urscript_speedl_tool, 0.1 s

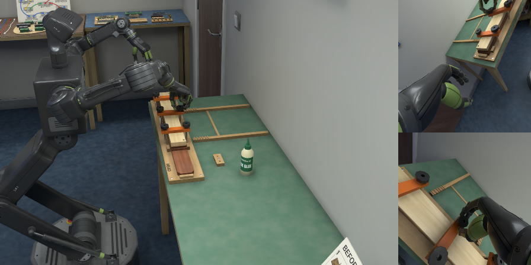R -85 815 1700, -1 100 0, 89 1 46, 25, tips 14 27 124, 25 66 125, 6 66 124, -10 42 57, -22 42 51. L -295 765 2106, 0 100 0, -92 -1 40, 37, tips 15 -21 124, 23 -73 125, 6 -73 125, -10 -40 66, -22 -39 60. Base. Camera 916, 0 48 87, 100 0 0

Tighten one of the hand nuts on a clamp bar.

speedl(in_tool([0.002, 0.003, -0.001, -0.04, -0.01, 2.07]), a=5) # right
rq_move(230) # right
set_thumb([-0.006, -0.010, 0.005]) # right
set_index([0.000, 0.000, 0.000]) # right
set_middle([0.000, 0.000, 0.000]) # right
set_ring([0.000, 0.000, 0.000]) # right
set_little([0.000, 0.000, 0.000]) # right
speedl(in_tool([0.000, 0.000, 0.000, 0.00, 0.00, 0.00]), a=5) # left
rq_move(157) # left
set_thumb([0.000, 0.000, 0.000]) # left
set_index([0.000, 0.000, 0.000]) # left
set_middle([0.000, 0.000, 0.000]) # left
set_ring([0.000, 0.000, 0.000]) # left
set_little([0.000, 0.000, 0.000]) # left
set_base([0.000, 0.000, 0.00])
